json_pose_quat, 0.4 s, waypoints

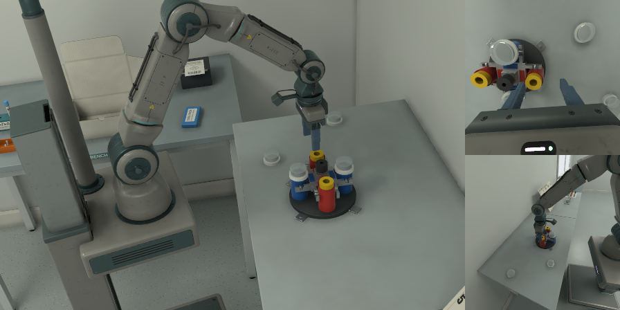R 540 -9 994, 0 0 -100, 8 100 0, 66. Base. Camera 30 -1281 1976, 17 78 -60, 95 -30 -11
{"arm": {"position": [0.540, -0.009, 0.994], "rotation": [0.001, 0.041, 0.999, -0.001], "gripper": 0.066}, "base": [0.000, 0.000, 0.000]}

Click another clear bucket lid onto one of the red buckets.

{"arm": {"position": [0.467, 0.120, 0.916], "rotation": [0.002, 0.046, 0.999, -0.001]}}
